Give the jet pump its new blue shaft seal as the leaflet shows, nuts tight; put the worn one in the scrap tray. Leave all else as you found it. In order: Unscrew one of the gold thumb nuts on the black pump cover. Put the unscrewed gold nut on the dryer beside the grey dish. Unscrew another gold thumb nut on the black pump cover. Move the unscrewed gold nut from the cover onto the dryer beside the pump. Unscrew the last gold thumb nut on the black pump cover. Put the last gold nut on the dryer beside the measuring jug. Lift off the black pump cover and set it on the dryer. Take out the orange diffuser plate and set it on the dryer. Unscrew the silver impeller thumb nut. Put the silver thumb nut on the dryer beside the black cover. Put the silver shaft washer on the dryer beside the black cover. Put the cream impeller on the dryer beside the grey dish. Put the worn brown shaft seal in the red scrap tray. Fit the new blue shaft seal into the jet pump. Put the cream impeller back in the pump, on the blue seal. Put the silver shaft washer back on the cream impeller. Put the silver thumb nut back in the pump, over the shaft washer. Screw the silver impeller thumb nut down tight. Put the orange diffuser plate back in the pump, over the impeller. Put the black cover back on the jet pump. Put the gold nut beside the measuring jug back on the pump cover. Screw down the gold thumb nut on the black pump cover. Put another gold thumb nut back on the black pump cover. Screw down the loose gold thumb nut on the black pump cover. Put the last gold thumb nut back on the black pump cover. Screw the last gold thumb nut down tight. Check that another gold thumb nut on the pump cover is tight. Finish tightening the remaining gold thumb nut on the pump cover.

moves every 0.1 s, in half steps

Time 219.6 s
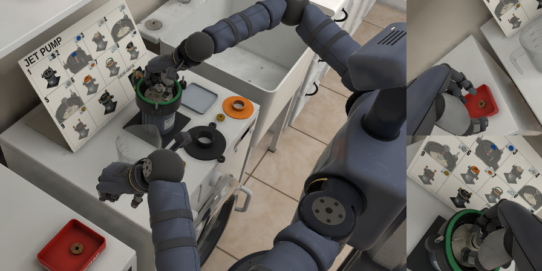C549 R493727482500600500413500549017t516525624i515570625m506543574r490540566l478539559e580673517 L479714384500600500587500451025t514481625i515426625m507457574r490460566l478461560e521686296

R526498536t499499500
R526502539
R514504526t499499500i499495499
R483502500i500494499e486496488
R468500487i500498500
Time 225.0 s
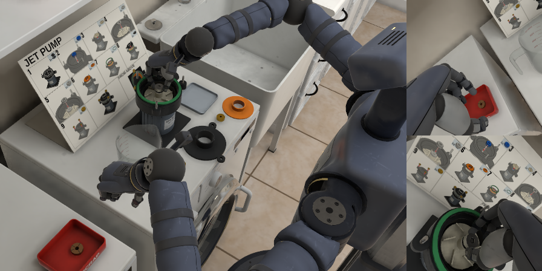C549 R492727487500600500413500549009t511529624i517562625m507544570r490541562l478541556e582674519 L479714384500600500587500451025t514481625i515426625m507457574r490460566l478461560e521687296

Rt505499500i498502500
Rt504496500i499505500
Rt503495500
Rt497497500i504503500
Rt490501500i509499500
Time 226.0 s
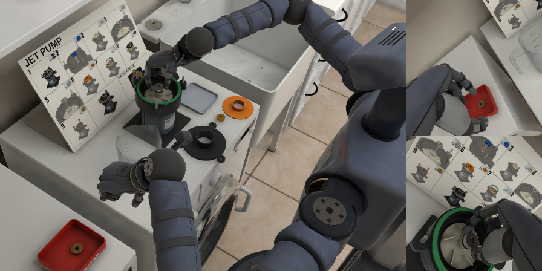C549 R492727487500600500413500549001t501534624i529557624m507544570r490541562l478541556e582674519 L479714384500600500587500451025t514481625i515426625m507457574r490460566l478461560e521687296

Rt515511499i493487496
Ri494488496
Rt515511498i494488495
Rt515512497i494487494
Rt516513495i494487493
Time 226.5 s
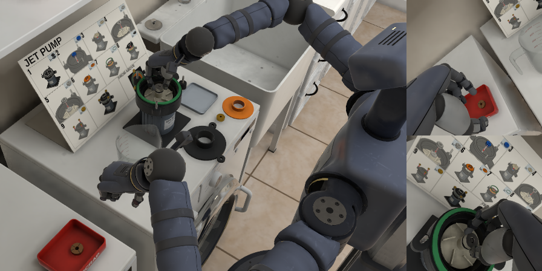C549 R492727487500600500413500549002t503534624i526558625m507544570r490541562l478541556e582674519 L479714384500600500587500451025t514481625i515426625m507457574r490460566l478461560e521687296

Rt516514495i494486493
Rt516515494
Rt516517495i496485494
Ri497485494
Rt510498501i495503500
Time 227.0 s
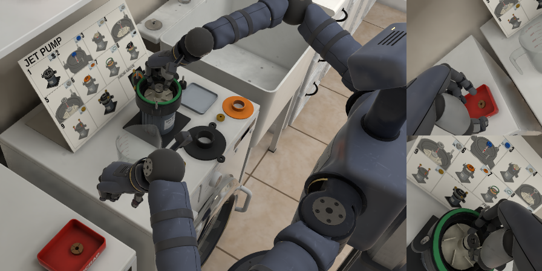C549 R491727487500600500412500548007t505531623i519561625m507544570r490541562l478541556e582674519 L479714384500600500587500451025t514481625i515426625m507457574r490460566l478461560e521687296

Rt510496501i497505500
Rt509494501i498505500
Rt503497500i502503500
Rt493500500i507500500
Rt487504500i512496500
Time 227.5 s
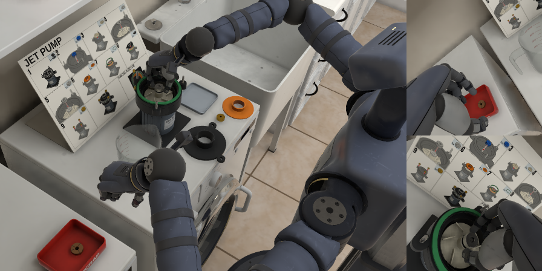C549 R492727487500600500413500549016t514525624i517567625m507544570r490541562l478541556e582674519 L479714384500600500587500451025t514481625i515426625m507457574r490460566l478461560e521687296

Rt486507500i513493500
Rt492508499i507493499
Rt502511499i499490498
Rt511515498i493485495
Rt514516497i492483494
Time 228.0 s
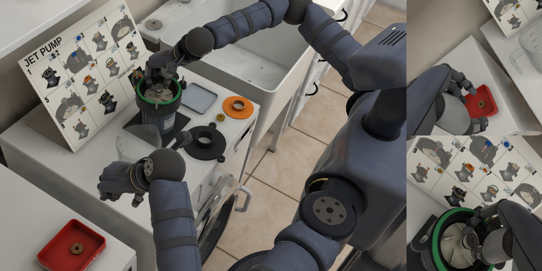C549 R492727487500600500413500549002t501534624i529558624m507544570r490541562l478541556e582674519 L479714384500600500587500451025t514481625i515426625m507457574r490460566l478461560e521687296

Rt515511498i493487495
hold
Rt515512497i493487494
Rt515514496i494486494
Rt515515495i494486493
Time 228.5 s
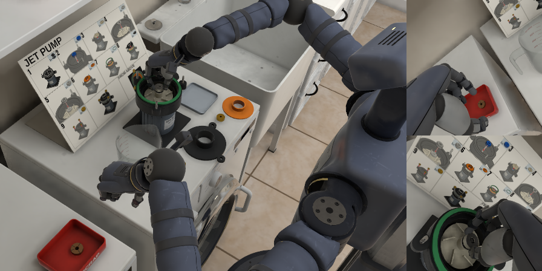C549 R492727487500600500413500549004t505532624i525558625m507544570r490541562l478541556e582674519 L479714384500600500587500451025t514481625i515426625m507457574r490460566l478461560e521687296

Ri494486493
Rt515517494i495485493
hold
Ri499484494
Rt510497501i497503500
